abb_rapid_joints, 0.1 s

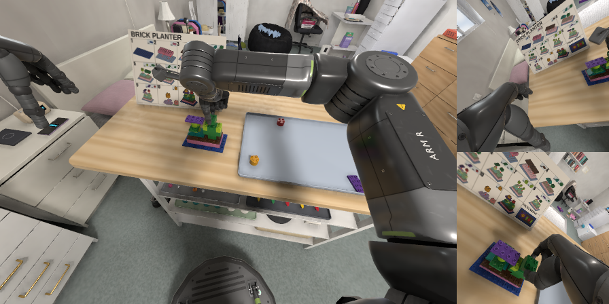R joints 114 19 -95 91 66 -92 93, 587 -52 123, -1 0 -100, 93 -38 0, 13, tips 16 28 124, 15 67 125, 7 45 63, -10 42 56, -22 41 51. L joints 98 50 -43 110 71 -111 46, 497 261 262, 0 -1 -100, -100 0 0, 96, tips 15 12 123, 21 -106 124, 4 -106 125, -13 -107 122, -28 -104 102. Torso joints 172. Base. Head -11 40. Camera 166 -15 447, 62 -15 -77, -20 -98 4
T_ROB_R: MoveAbsJ [114.3,18.5,-94.7,90.8,66.5,-92.2,93.2], vmax, fine, tool0;
T_ROB_R: g_MoveTo 13.5;
T_ROB_R: Set_thumb [15.9,27.6,124.2];
T_ROB_R: Set_index [15.3,67.3,125.3];
T_ROB_R: Set_middle [6.7,45.0,63.0];
T_ROB_R: Set_ring [-9.8,42.4,56.1];
T_ROB_R: Set_little [-21.9,41.4,51.0];
T_ROB_L: MoveAbsJ [98.3,50.1,-43.0,109.5,71.3,-111.0,46.0], vmax, fine, tool0;
T_ROB_L: g_MoveTo 96.0;
T_ROB_L: Set_thumb [15.1,12.0,123.1];
T_ROB_L: Set_index [21.1,-105.7,124.2];
T_ROB_L: Set_middle [4.0,-106.2,125.3];
T_ROB_L: Set_ring [-12.5,-106.9,121.5];
T_ROB_L: Set_little [-28.1,-104.4,102.2];
Set_torso [172.1];
Set_base [0.0,0.0,0.0];
Set_head [-11.5,40.2];

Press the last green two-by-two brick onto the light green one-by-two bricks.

T_ROB_R: MoveAbsJ [114.3,18.8,-94.8,91.2,66.3,-92.1,93.3], vmax, fine, tool0;
T_ROB_R: g_MoveTo 0.0;
T_ROB_R: Set_thumb [19.8,63.6,109.1];
T_ROB_R: Set_index [21.1,32.2,108.7];
T_ROB_R: Set_middle [6.7,45.0,63.1];
T_ROB_R: Set_ring [-9.9,42.5,55.9];
T_ROB_R: Set_little [-21.8,42.2,51.0];
Set_head [-11.3,40.1];
